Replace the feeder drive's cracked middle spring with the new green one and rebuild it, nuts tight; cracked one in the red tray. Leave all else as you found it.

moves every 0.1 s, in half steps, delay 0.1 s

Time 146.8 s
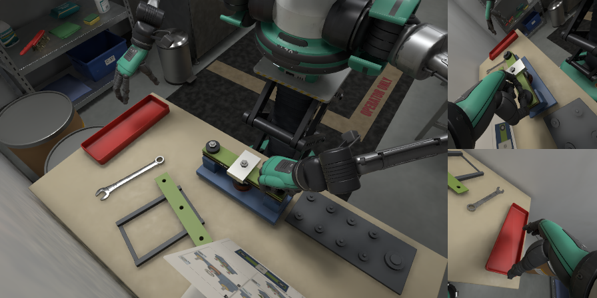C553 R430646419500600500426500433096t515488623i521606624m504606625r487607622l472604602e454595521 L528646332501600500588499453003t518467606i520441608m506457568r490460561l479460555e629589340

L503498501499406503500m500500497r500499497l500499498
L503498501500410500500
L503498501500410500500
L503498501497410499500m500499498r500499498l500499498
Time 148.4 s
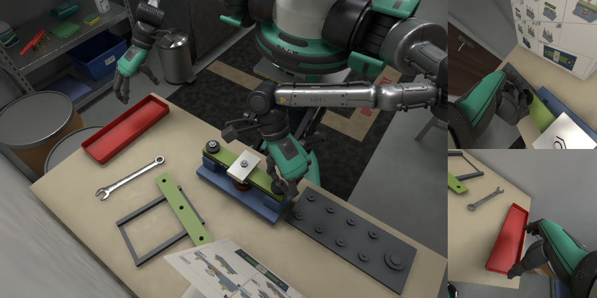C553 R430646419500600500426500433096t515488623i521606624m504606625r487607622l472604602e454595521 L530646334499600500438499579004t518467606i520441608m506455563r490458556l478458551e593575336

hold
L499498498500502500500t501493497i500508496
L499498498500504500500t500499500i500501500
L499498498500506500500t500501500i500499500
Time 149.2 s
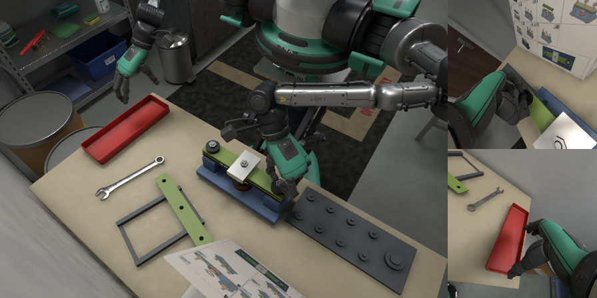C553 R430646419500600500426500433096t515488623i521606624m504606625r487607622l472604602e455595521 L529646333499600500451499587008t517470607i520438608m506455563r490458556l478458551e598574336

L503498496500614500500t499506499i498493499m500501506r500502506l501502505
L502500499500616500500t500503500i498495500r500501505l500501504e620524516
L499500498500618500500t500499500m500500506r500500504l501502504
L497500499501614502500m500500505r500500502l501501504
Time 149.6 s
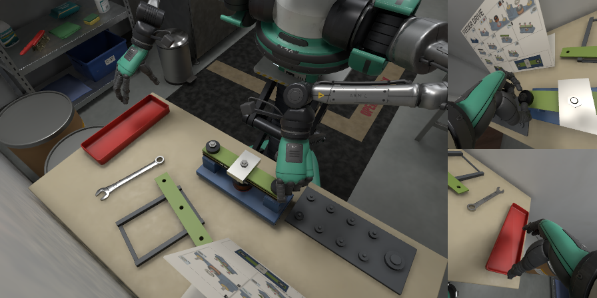C553 R430646419500600500426500433096t515488623i521606624m504606625r487607622l472604602e454595521 L530646333500600501519499598018t517476606i518431608m506456568r490460560l478460555e615577338

L497498499501608502500m500501505r500500502l501501504e591536532
L499500498501602502500r500500502
L499498498501596502500r500500502
L499500498501588502500r500500502l500500501
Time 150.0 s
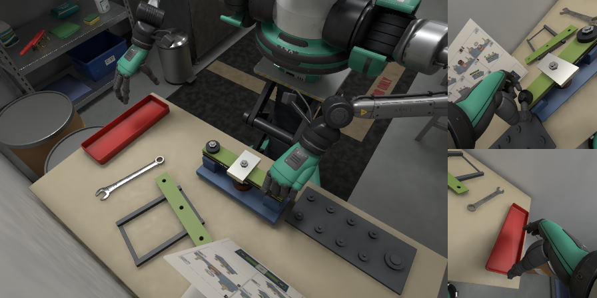C553 R430646419500600500426500433096t515488623i521606624m504606625r487607622l472604602e455595521 L529646332501600500588499548016t517475606i517431608m506457574r490459563l479461559e635585344

L496498497501586502500r500500502
Re499500498 L496500500503588501500e485520487
Re499500498 L496498500503590501500e470530479
L498502501503598501500
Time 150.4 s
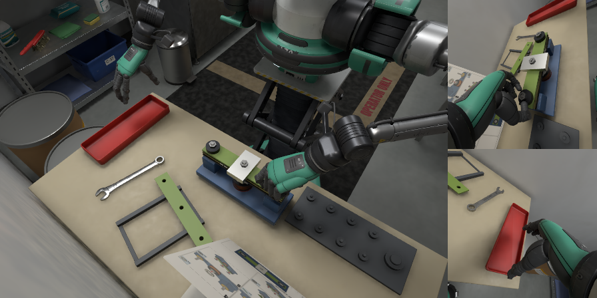C553 R430646419500600500426500433096t515488623i521606624m504606625r487607622l472604602e454595521 L529646332501600500599499487016t517475606i517431608m506457574r490460566l479461560e633589342

L498500501501608502500
L497498504501616502500
L497498504501618502500
L497500504500618500500e395498474
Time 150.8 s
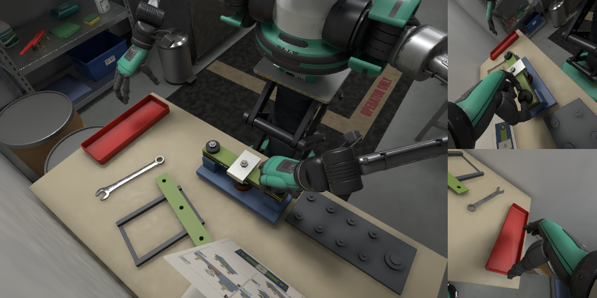C553 R430646419500600500426500433096t515488623i521606624m504606625r487607622l472604602e455595521 L528646333500600500561500421016t517475606i517431608m506457574r490460566l479461560e617591335

L500500504500616500500
L500500504499616498500e401484492
L502502504499614498500
L501498502499580498500
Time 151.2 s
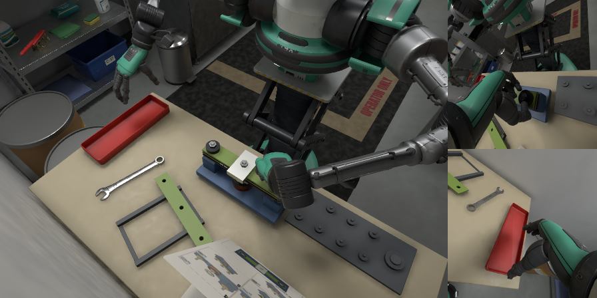C553 R430646419500600500426500433096t515488623i521606624m504606625r487607622l472604602e454595521 L528646334499600500493500400016t517475606i517431608m506457574r490460566l479461560e601590333

Le477492502
hold
L504500498497500499500
Lt500499500i500502499
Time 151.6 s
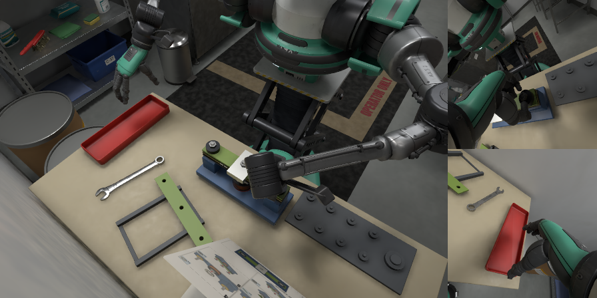C553 R430646419500600500426500433096t515488623i521606624m504606625r487607622l472604602e454595521 L528646334500600500459500409016t517475606i517431608m506457574r490460566l479461560e593589333

L499500498t500495500i500505500
L499500498497498499500i500505500
Li500505500
L502500499500498500500i501505500
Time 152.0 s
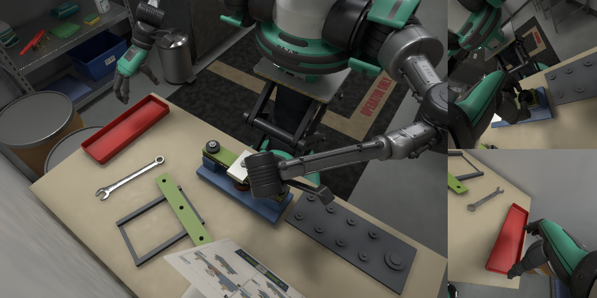C553 R430646419500600500426500433096t515488623i521606624m504606625r487607622l472604602e454595521 L528646333500600499459499409010t517471606i517435608m506457574r490460566l479461560e593589333

L502500499500498500500t500499500i501505500
L500500500500496500500t500498500i500503500
Lt500497500i500499499
L502500499500494500500t500496500
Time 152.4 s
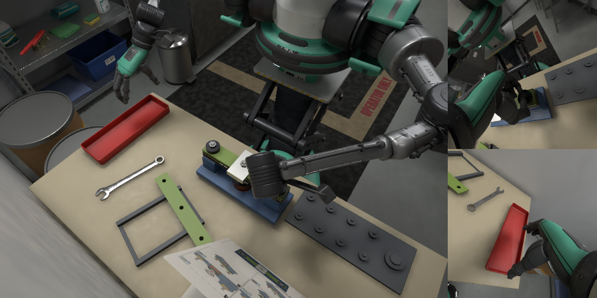C553 R430646419500600500426500433096t515488623i521606624m504606625r487607622l472604602e454595521 L528646333500600499462499408006t517469606i518439608m506457574r490460566l479461560e594589333

L501500497500460500500t501497499i501505498l500500499
L501500497500418500500t501493496i502511496m500500497r500500497l501500497e560500500
L501500497500392500500t502489493i503515493
L503498496500384500500t501488494m500500497r500500497
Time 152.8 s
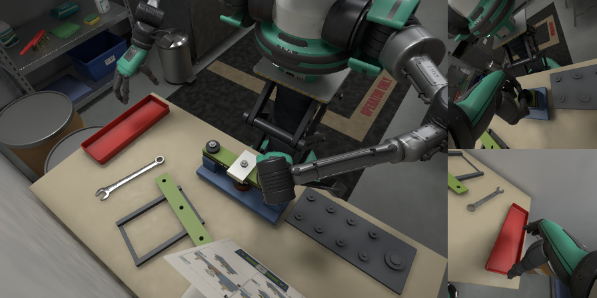C553 R430646419500600500426500433096t515488623i521606624m504606625r487607622l472604602e454595521 L528646333501600499489499401004t517467606i518439608m506457573r490460565l479461559e600589333

L503498496500382500500t502487494i502514493m500500497r500500497l501499497e604500519
L503498496498382501500m500500497
L503498496499382503500m500500497r500500497
L505498497499384503500m500500497r500499497l500500498e590498537
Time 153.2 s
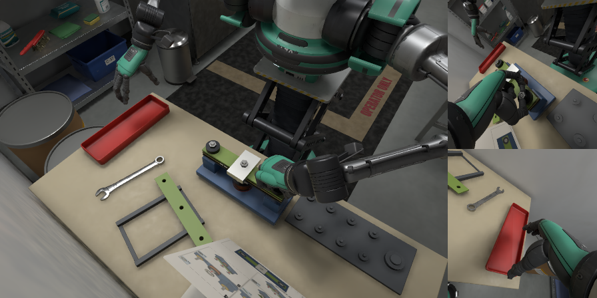C553 R430646419500600500426500433096t515488623i521606624m504606625r487607622l472604602e454595521 L528646332502600499574498432001t515466606i528443607m507457569r490460561l479460555e624590338

L504496500499392503500
L503496501499402503500t506488494i493512493m500500497r500499497l500500498
L503498501501408502500
L503498501500410500500
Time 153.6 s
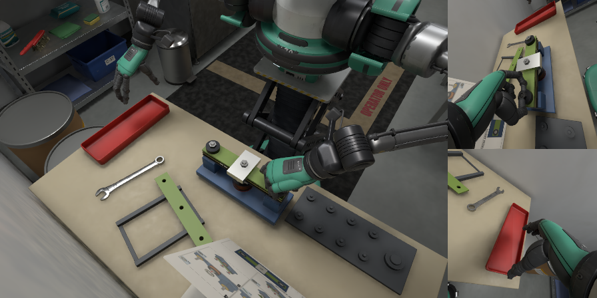C553 R430646419500600500426500433096t515488623i521606624m504606625r487607622l472604602e454595521 L529646332501600501600499501001t515466606i525441608m507457565r490459558l479460552e636589344

L502498499500412500500t506488493i498514492m500499498r500499499l500499499
L502498499498408501500
L502498499498402501500
L503498501498396501500t500487493i502512493m500499499r499499499l500499499e435472471
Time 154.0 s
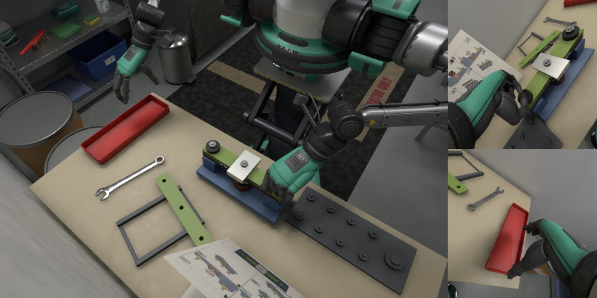C553 R430646419500600500426500433096t515488623i521606624m504606625r487607622l472604602e454595521 L529646332501600502584499554003t521467606i518441608m507456563r490458557l479459551e635589343

L501498502499390498500
L500498500499386498500e389462466
L500498500500384500500
L500498500500382500500e382482480
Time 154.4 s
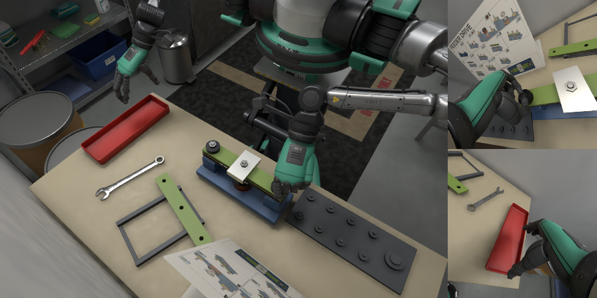C553 R430646419500600500426500433096t515488623i521606624m504606625r487607622l472604602e454595521 L530646333499600501512499599004t521467606i518441608m507455562r490457556l478458551e612582336

L498498501499382498500e387480489
L500498500499400498500e410466505
L500498500501444497500
L501498497502480499500
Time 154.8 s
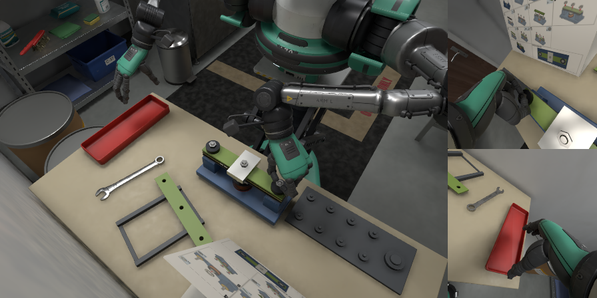C553 R430646419500600500426500433096t515488623i521606624m504606625r487607622l472604602e454596521 L530646333499600499442500581004t520467606i518441608m507455562r490457556l478458551e594577335

hold
Lt500487494i503512493
L502500499500500500500
hold
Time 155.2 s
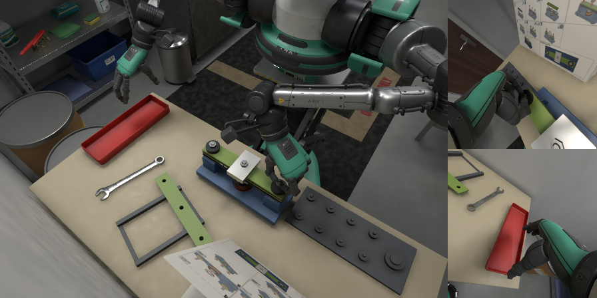C553 R430646419500600500426500433096t515488623i521606624m504606625r487607622l472604602e455595521 L530646334499600499439500579004t520467606i520441608m507455562r490457556l478458551e594577335

Lt501487493i500513492
hold
L500500500500500500500
hold
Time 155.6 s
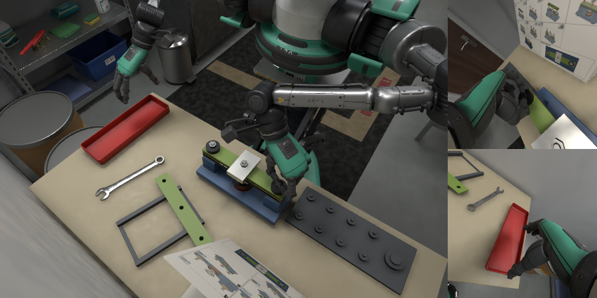C553 R430646419500600500426500433096t515488623i521606624m504606625r487607622l472604602e455595521 L530646334499600498439501579004t518467606i524442608m507455562r490457556l478458551e594577335

hold
hold
L500500500500500500500
Lt503487494i497513491
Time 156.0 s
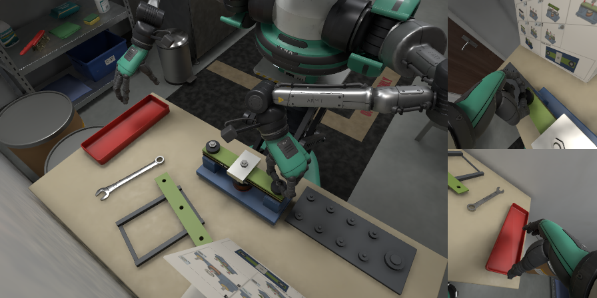C553 R430646419500600500426500433096t515488623i521606624m504606625r487607622l472604602e455595521 L530646334499600497439502579003t518467606i525442608m507455562r490457556l478458551e593577335

hold
hold
Li503512493
hold
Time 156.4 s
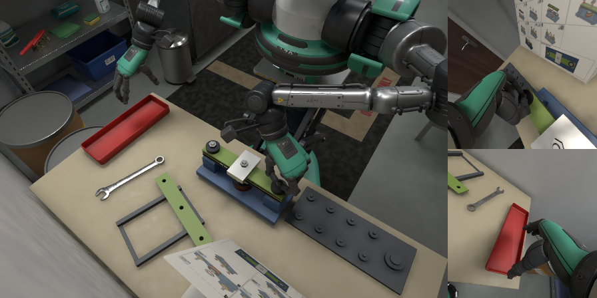C553 R430646419500600500426500433096t515488623i521606624m504606625r487607622l472604602e455595521 L530646334499600497439502579004t520467606i519441608m507455562r490457556l478458551e593577335

L500498500503502501500t500493497i501507497
L498498496504504500500t500500501i497501499e505492502
L499498494504506500500t500501500i496500500e504486505
L500498496503506501500t501502499i499499499
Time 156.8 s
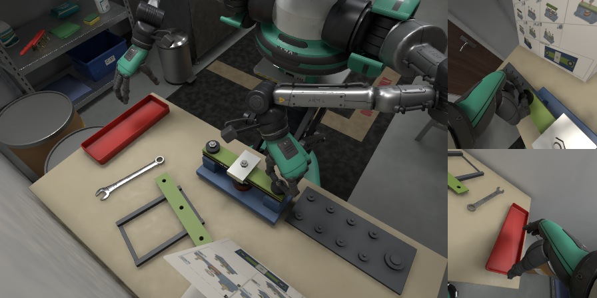C553 R430646419500600500426500433096t515488623i521606624m504606625r487607622l472604602e455596521 L530646333499600500441500581006t520468607i518440608m507455562r490457556l478458551e594575336

L501500497501528502500t501502499i500498499e520488504
L500500496500570500500t501502499i500497499
L503500496502604499500t499508501i499492500m500501504r500501504l500501503
L504500498502616499500t497508501m500502507
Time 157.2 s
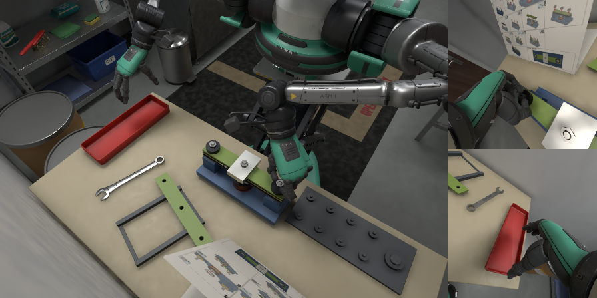C553 R430646419500600500426500433096t515488623i521606624m504606625r487607622l472604602e454595521 L530646333500600501480499598011t520472607i518436608m507455563r490458556l478459551e604575336

L501500497501616502500t496506500m500502508r500502507l501502506
L499498498501616502500t498499499m500501507l501501503
L499500498501614502500m500500505r500499503e607542534
L497500499501608502500m500499503r500500502l500500502
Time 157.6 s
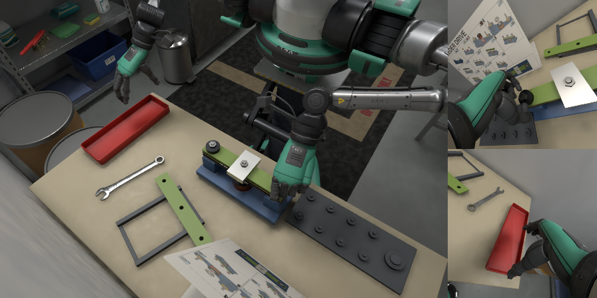C553 R430646419500600500426500433096t515488623i521606624m504606625r487607622l472604602e455595521 L530646332501600501559498581017t517476606i517431608m507457572r490459563l478460556e628582341

L497498499501602502500r500500502
L497498499501596502500
L496498497502592504500r500500502l500500502
L496500497502590504500r500501501
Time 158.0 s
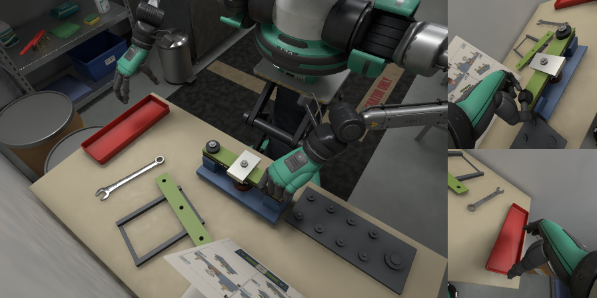C553 R430646419500600500426500433096t515488623i521606624m504606625r487607622l472604602e455596521 L529646332502600501595498531016t517475606i517431608m506456574r490459565l478460558e635587344

L497498499501588502500l501500501
Re499500498 L498498501501590502500e466520479
L496500502503600501500
L496502502503610501500
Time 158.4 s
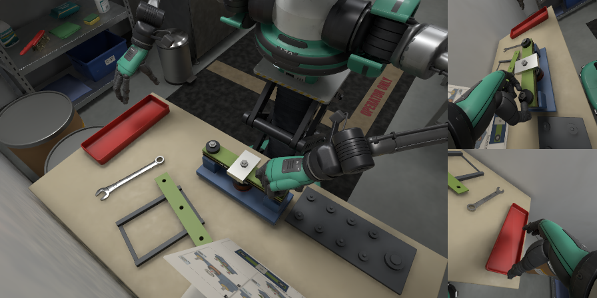C553 R430646419500600500426500433096t515488623i521606624m504606625r487607622l472604602e454596521 L529646332502600500591499458016t517475606i517431608m506456574r490460566l479460559e629590340

L496498502501616502500
L498498505500618500500
L498500505500618500500e396496476
L500500504500616500500
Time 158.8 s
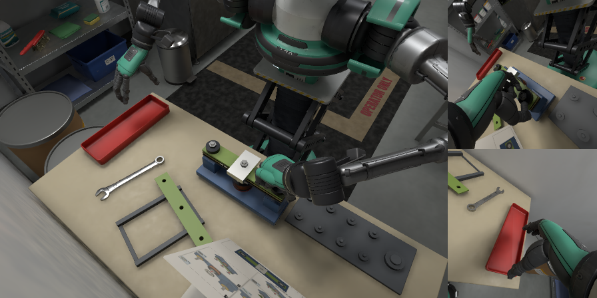C553 R430646419500600500426500433096t515488623i521606624m504606625r487607622l472604602e455595521 L528646333500600500530500404016t517475606i517431608m506456574r490460566l479460559e610591334

L502500504499616498500e399484492
L503502501499608498500
L500498500499570498500
L502500499499528498500
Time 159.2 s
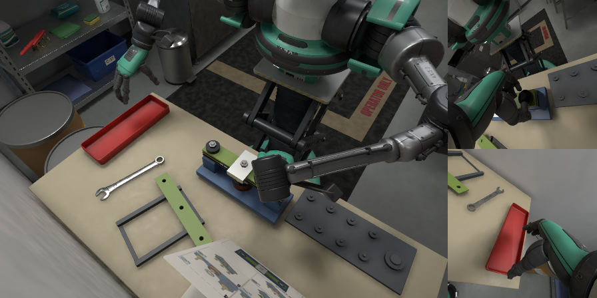C553 R430646419500600500426500433096t515488623i521606624m504606625r487607622l472604602e454595521 L528646334500600500463500407016t517475606i517431608m506456574r490460566l479460559e596590333

hold
L502500499497500499500
Lt500497500i500503500
Lt500495500i500505500
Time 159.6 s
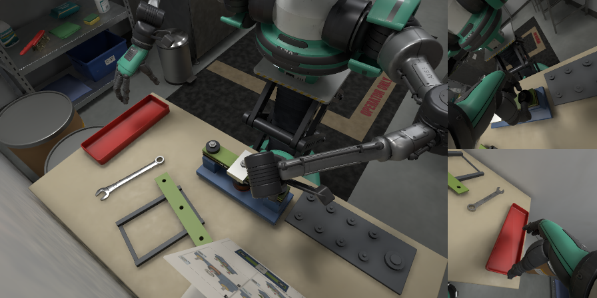C553 R430646419500600500426500433096t515488623i521606624m504606625r487607622l472604602e455595521 L528646333500600499458499409015t517475606i517432608m506456574r490460566l479460559e593590333

L500500500500498500500
L503500501500496500500i500505500
L503500501500496500500t500498500i500505500
L500498500500496500500i501505500
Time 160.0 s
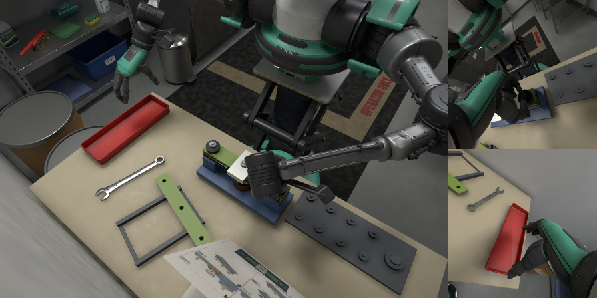C553 R430646419500600500426500433096t515488623i521606624m504606625r487607622l472604602e455595521 L529646333501600499460499408008t517470606i518437608m507456574r490460566l479460559e593590333

Lt500498500i501505500
L500500500500498500500t500497500i500500499
L502500499500490500500t500496500
L501500497500452500500t501496498i501506497r500500499e533496500
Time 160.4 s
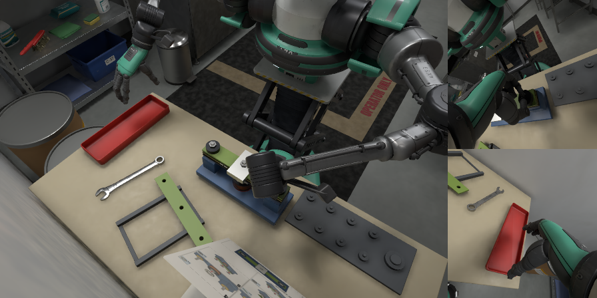C553 R430646419500600500426500433096t515488623i521606624m504606625r487607622l472604602e455595521 L528646333501600499464499407005t517468607i518438608m507456574r490460566l479460559e594590333

L501500497498410501500t501492496i502512495m500500497r500500497l500500498
L501500497498388501500t502488493i503516492e594502507
L503498496500382500500m500500497r500500497l501500497
L502498495501382502500t502487494m500500497r500500497e603496522
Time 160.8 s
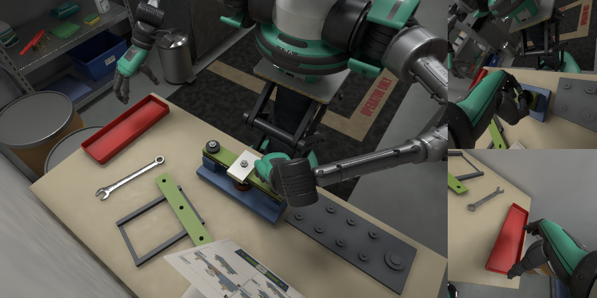C553 R430646419500600500426500433096t515488623i521606624m504606625r487607622l472604602e455595521 L528646333502600499534498406003t517467606i518441608m507456571r490460563l479460557e610590334

L502498495501382502500m500500497l501499498
L503498496498382501500m500500497r500500497l500500498
L503498496498384501500m500500497l500500498
L504498498499394503500m500500497r500499497l500500498
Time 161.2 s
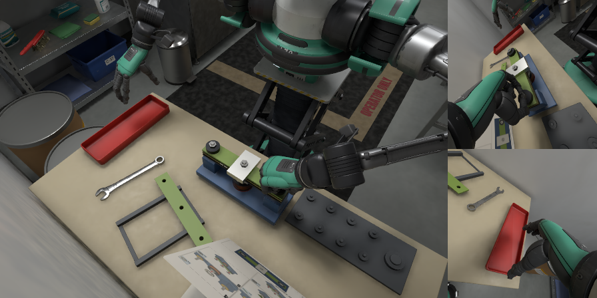C553 R430646419500600500426500433096t515488623i521606624m504606625r487607622l472604602e455595521 L529646332503600500593498462003t518467606i519441608m507456567r490460560l479460554e629590340

L504498498499402503500e550496525
L504498498501406502500t501488493m500500497r500499498l500499498
L502498499500408500500
L502498499498410501500
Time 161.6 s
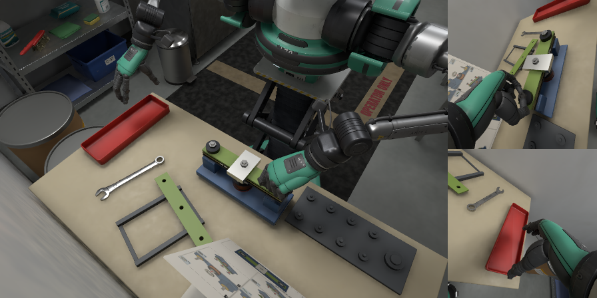C553 R430646419500600500426500433096t515488623i521606624m504606625r487607622l472604602e454595521 L529646332501600501595498530003t518467606i519441608m507456564r490459557l478459552e636589344

L502498499498406501500m500499499r500499499l500499499
L502498499500398500500
L500498500500390500500e422472466
L500498500498386501500t501487493i502514493r500499499
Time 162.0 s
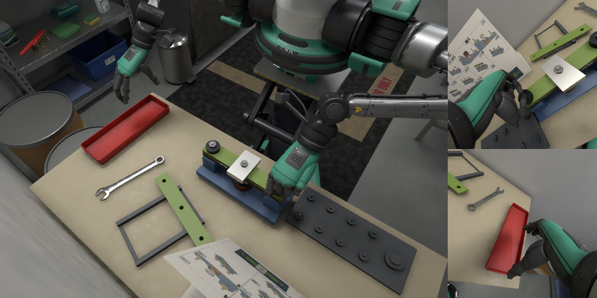C553 R430646419500600500426500433096t515488623i521606624m504606625r487607622l472604602e454595521 L530646333500600502552498585004t518467606i519441608m507455563r490458557l478458551e627586340

L500498500498384501500e382466470
L500498500499382498500
Re501498502 L500498500501382497500e381476488
L501500502501384497500e393458502
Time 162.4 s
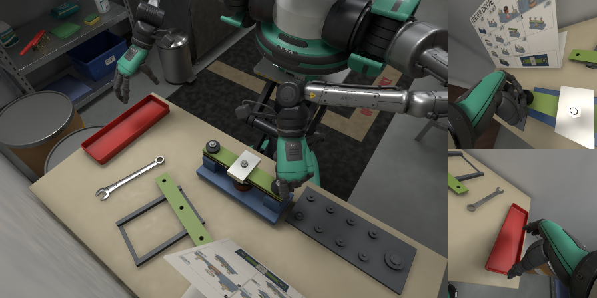C553 R430646419500600500426500433096t515488623i521606624m504606625r487607622l472604602e455595521 L530645333499600501472499596004t517467606i518441608m507455563r490458556l478458551e604581335

L500498500499416498500e421456511
L502498499499460498500
hold
hold
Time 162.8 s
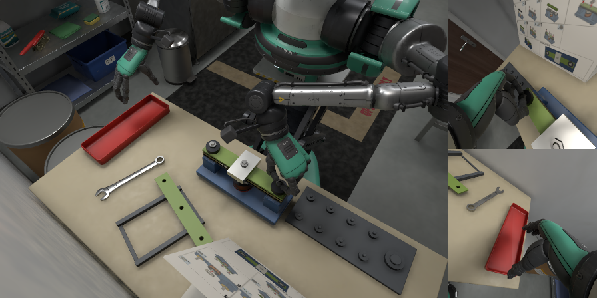C553 R430646419500600500426500433096t515488623i521606624m504606625r487607622l472604602e455595521 L530645334499600499439500579004t517467607i518441609m507455563r490458556l478458551e594575336

L502500499500500500500
hold
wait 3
L501500497503502501500t501493496i501507496
L501498497504504500500t500499500i500501500
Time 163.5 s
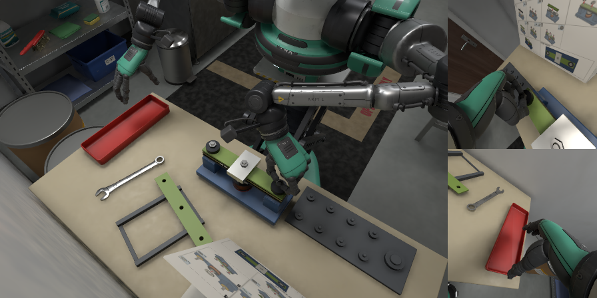C553 R430646419500600500426500433096t515488623i521606624m504606625r487607622l472604602e455595521 L530645334499600498439501579004t517467606i518441609m507455563r490458556l478458551e594575336

L501498497504506500500t500501500i500499500
L501500497503514501500t500502500i500499500
L503502496503550501500t500502499i500498499
L503500496502590499500t500503499i500497499
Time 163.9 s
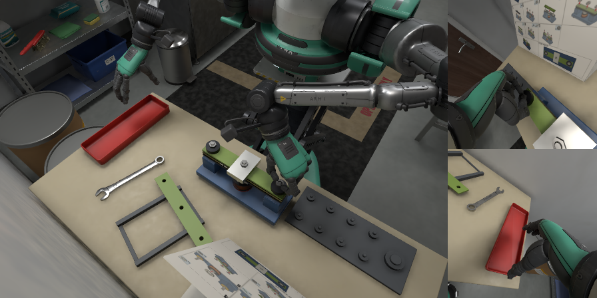C553 R430646419500600500426500433096t515488623i521606624m504606625r487607622l472604602e455595521 L530645333499600499443500582007t517469607i518439609m507455563r490458556l478458551e595575336

L503500496502612499500t499508500i499491499m500501504r500500503l501502502e604506509
L503500496502616499500t499508501i499493500m500502507r500501504l501502503
L501500497503618501500t499507500i499495500m500502508r500502508l501502506
L500500500503618501500t501500500m500500506e617542531
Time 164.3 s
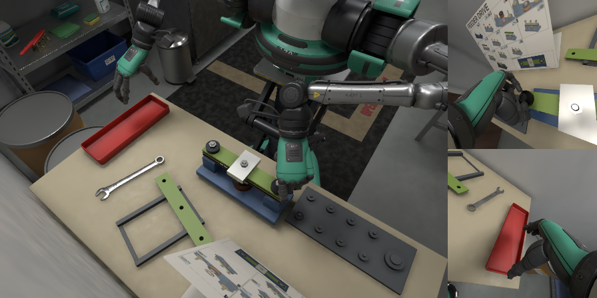C553 R430646419500600500426500433096t515488623i521606624m504606625r487607622l472604602e455595521 L530645332500600501521499598018t516477607i517432608m507457568r490459559l479460553e620579338

L498500501501612502500t501497499m500499505l500501503
L496498500501606502500t501496499r500500502l500500502
L497502499501600502500r500500502l500500502
L496500497502594504500
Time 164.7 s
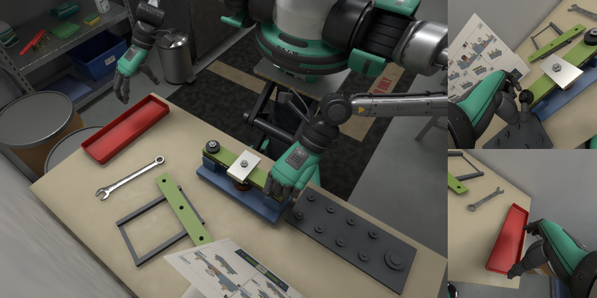C553 R430646419500600500426500433096t515488623i521606624m504606625r487607622l472604602e455595521 L530645332502600501584498554017t517476606i517431608m507456574r490460565l479461558e635586344

L496500497502592504500
L497498499502592504500
Re499500498 L496498500502592504500e474516482
L496498500503598501500
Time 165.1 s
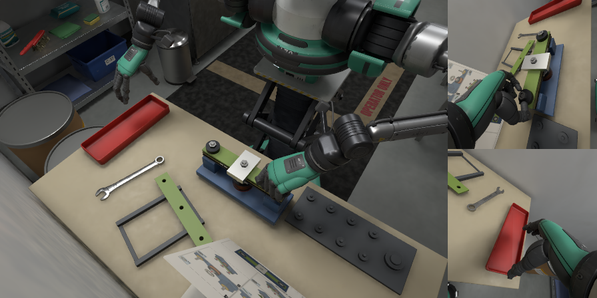C553 R430646419500600500426500433096t515488623i521606624m504606625r487607622l472604602e454595521 L529646332502600500600498491016t517475606i517431608m507456574r490460566l479461559e633589342

L498500501502608499500
L496498502501614502500
L497500504501616502500e405500468
L497498504501616502500
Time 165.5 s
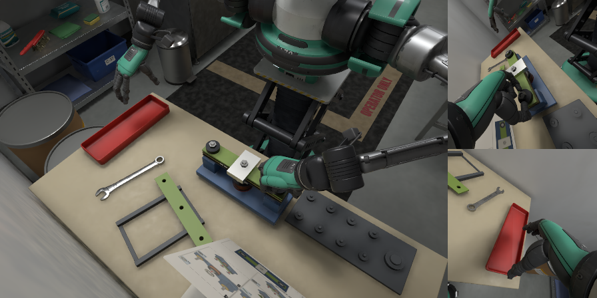C553 R430646419500600500426500433096t515488623i521606624m504606625r487607622l472604602e455595521 L529646332502600500572499431016t517475606i517431608m507456574r490460566l479461559e622590337

L499498503500616500500e398498480
L500500504499616498500e397488489
L501500502499616498500
L501498502499588498500e432488501
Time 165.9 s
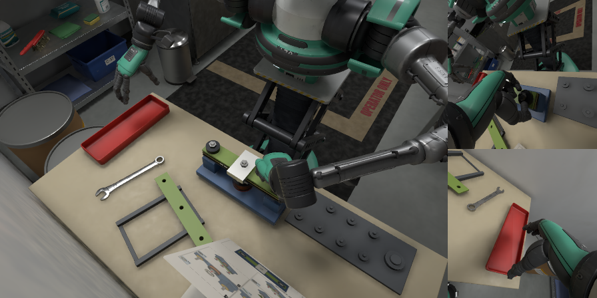C553 R430646419500600500426500433096t515488623i521606624m504606625r487607622l472604602e455595521 L528645333500600500487500401016t517475606i517431608m507456574r490460566l479461559e597589333

L503502501499544498500
hold
hold
hold
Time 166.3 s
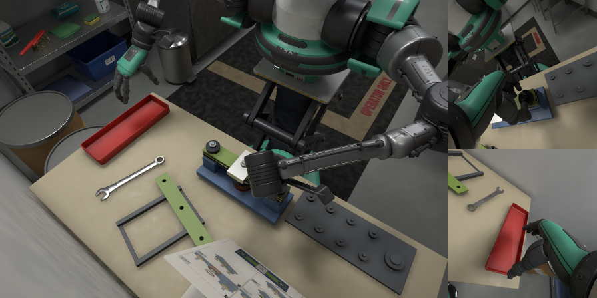C553 R430646419500600500426500433096t515488623i521606624m504606625r487607622l472604602e455595521 L529645334500600500458500409016t517475606i517431608m507456574r490460566l479461559e593588333

hold
L498498501t500498500i501504499
L498498501500498500500t500496500i501506499
L498498501i501505500
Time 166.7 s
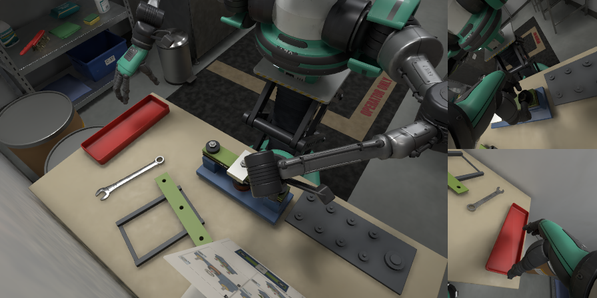C553 R430646419500600500426500433096t515488623i521606624m504606625r487607622l472604602e455595521 L528645333500600499459499409014t517474606i517433608m507456574r490460566l479461559e593588333

Lt500497500i500505500
Lt500498500i500505500
L500500500500498500500t500498500i500505500
Lt500497500i500499500
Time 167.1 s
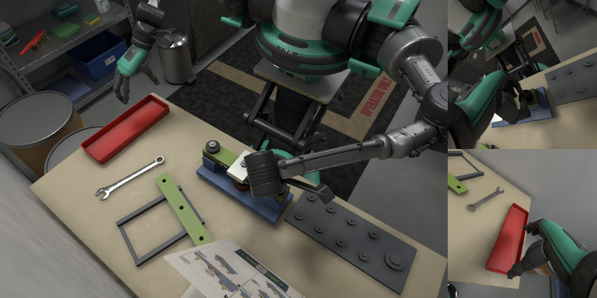C553 R430646419500600500426500433096t515488623i521606624m504606625r487607622l472604602e455595521 L528645334500600499459500409007t517470606i518439608m507456574r490460566l479461559e593588333

L502500499500492500500t500497500i500499499
L501500497500456500500
L501500497500414500500t501497498i501507497m500500499r500500499e562502500
L501500497500392500500t501492496i502512496m500500497r500500497l500500498
